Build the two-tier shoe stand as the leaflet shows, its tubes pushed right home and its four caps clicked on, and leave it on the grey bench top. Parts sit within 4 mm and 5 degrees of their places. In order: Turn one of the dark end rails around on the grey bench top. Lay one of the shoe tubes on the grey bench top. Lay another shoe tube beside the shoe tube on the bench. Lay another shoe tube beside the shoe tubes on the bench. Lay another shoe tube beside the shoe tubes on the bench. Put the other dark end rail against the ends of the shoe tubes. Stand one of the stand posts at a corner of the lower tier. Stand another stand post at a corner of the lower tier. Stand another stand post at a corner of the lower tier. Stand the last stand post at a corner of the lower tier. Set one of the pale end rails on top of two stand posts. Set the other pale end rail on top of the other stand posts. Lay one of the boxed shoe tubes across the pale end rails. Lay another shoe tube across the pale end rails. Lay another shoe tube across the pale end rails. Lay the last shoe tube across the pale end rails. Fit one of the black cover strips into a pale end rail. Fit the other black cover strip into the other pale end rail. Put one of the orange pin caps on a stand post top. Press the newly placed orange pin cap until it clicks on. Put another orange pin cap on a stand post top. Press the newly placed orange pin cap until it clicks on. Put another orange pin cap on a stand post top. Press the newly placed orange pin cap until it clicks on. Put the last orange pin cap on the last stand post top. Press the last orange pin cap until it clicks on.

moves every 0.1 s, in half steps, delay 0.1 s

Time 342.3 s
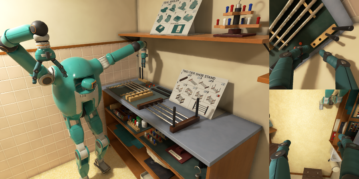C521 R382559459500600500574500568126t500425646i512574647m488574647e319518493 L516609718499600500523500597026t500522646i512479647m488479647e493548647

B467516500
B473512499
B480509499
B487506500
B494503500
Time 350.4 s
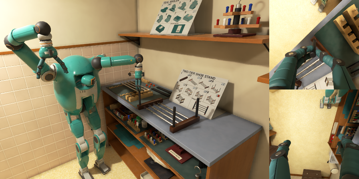C521 R376559478500600500574500568126t500425646i512574647m488574647e313518512 L499619560500600498524502597004t500511645i512491647m488489646e424564557

L500510502
L500514502
L500514502498500500500t500492497i500505499m500507498
Lt500497499i500502499m500502499
Lt500501500i500499500m500499500
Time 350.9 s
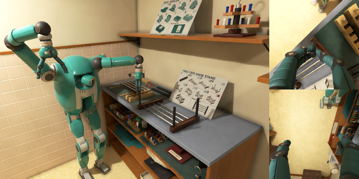C521 R376559478500600500574500568126t500425646i512574647m488574647e313518512 L499621560499600497524503597004t500512645i512491647m488489646e425565556

Lt500502500i500498500m500498500
L502502500t500503500i500497500m500497500
Lt500504500i500496500m500496500
Lt500508500i500488500m500490500
Li500490500m500493500
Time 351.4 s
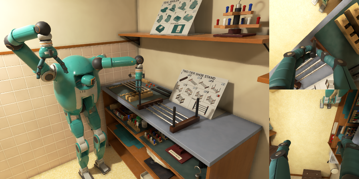C521 R376559478500600500574500568126t500425646i512574647m488574647e313518512 L499622560499600496523504597013t500516646i512487647m488485646e425565557

Li500493500m500496500
Li500498500
L500496500
L498476500e500480502
L499454504
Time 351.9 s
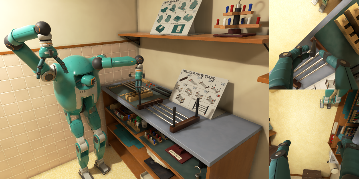C521 R376559478500600500574500568126t500425646i512574647m488574647e313518512 L499621560498600497523504597026t500522646i512479647m488479646e425565557

L501442528500498500500
L504446556500494502500
L505466582500490502500
L503490599502486500500
L503500607502486500500
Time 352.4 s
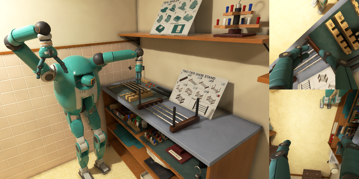C521 R376559478500600500574500568126t500425646i512574647m488574647e312518512 L500609574498600496518504598026t500522646i512479647m488479646e428557558

L503500607502486502500e539480511
L505500607502486500500
L505502607502488500500
L505502609502488500500
L505500607500486502500
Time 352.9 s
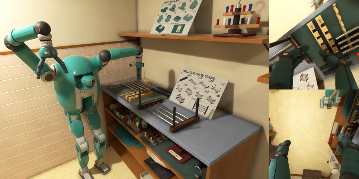C521 R376559478500600500574500568126t500425646i512574647m488574647e312518512 L501609603499600497506503600026t500522646i512479647m488479646e438553561

L505500607502486502500
L505500609502486500500e568478541
L505502607502488500500e569478547
L505500607502488500500e572480552
L505502607502486500500
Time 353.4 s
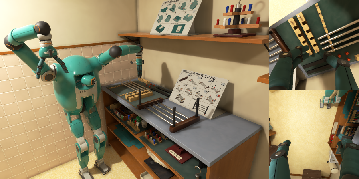C521 R376559478500600500574500568126t500425646i512574647m488574647e312518512 L502609632498600497493503600026t500522646i512479647m488479646e457547572

L505500607502486500500
L505500607502486500500
L505500609502486500500
L505500609502486500500
L505500607502488500500
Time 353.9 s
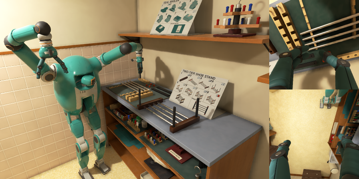C521 R376559478500600500574500568126t500425646i512574647m488574647e312518512 L503609661499600498480502598026t500522646i512479647m488479646e476544590

L504500605502488500500
L505502607502486500500
L505502609502486500500
L505500607502486500500
L505500607502486500500
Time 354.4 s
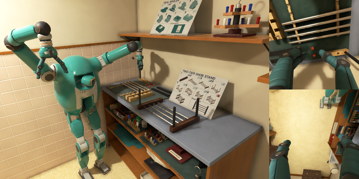C521 R376559478500600500574500568126t500425646i512574647m488574647e312518512 L504609690499600499469501595026t500522646i512479647m488479646e489544615

L505500607502486500500
L505500607502488500500
L505500607502488500500
L503502607502486498500
L505502607502486498500
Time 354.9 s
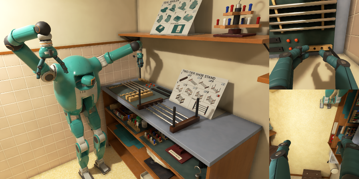C521 R376559478500600500574500568126t500425646i512574647m488574647e312518512 L505609719498600499457500590026t500522646i512479647m488479646e493547643

L504500605502488500500
L503500597502488500500
L504500579502490498500
L504500556502494498500
L503500528
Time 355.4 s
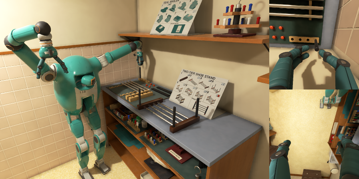C521 R376559478500600500574500568126t500425646i512574647m488574647e312518512 L506609744499600500448500585026t500522646i512479647m488479646e487551670

L501500508500498500500
hold
hold
L500516498
L500532498
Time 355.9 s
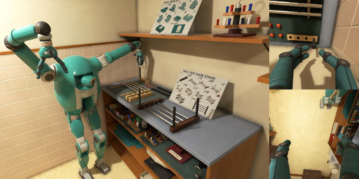C521 R376559478500600500574500568126t500425646i512574647m488574647e313518512 L506610746499600500447500585026t500522646i512479647m488479646e485552674

L500538498
L500538500t500496500i500505500m500504500
L500536500t500495500i500506500m500505500
L500530500t500495500i500506500
L500518500t500495500i500506500m500505500
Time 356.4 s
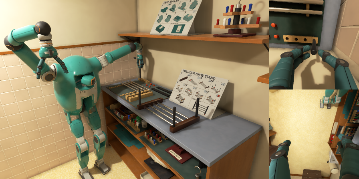C521 R376559478500600500574500568126t500425646i512574647m488574647e312518512 L506620746499600500447500585018t500518646i512483647m488482647e485553674

Lt500495500i500506500m500505500
Lt500495500i500506500m500505500
Lt500495500i500506499m500505500
Lt500500499i500501499m500505500
Lt500500499m500502500
